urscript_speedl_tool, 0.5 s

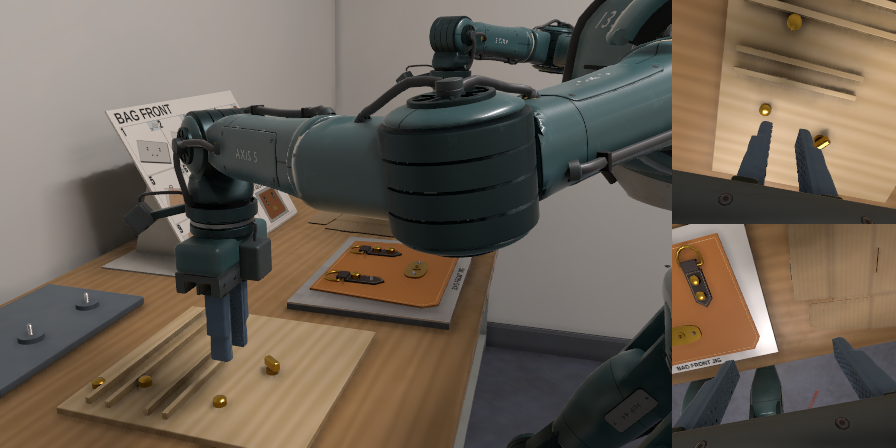R 195 204 1104, 0 100 0, 30 0 95, 92. L -113 302 596, 0 100 0, 31 0 95, 24. Base. Camera 371, 0 28 96, 100 1 0

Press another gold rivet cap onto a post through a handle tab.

speedl(in_tool([0.000, 0.000, 0.000, 0.00, 0.00, 0.00]), a=5) # right
rq_move(43) # right
speedl(in_tool([0.007, -0.036, 0.034, 0.01, -0.01, 0.00]), a=5) # left
rq_move(199) # left
set_base([0.000, 0.000, 0.000])
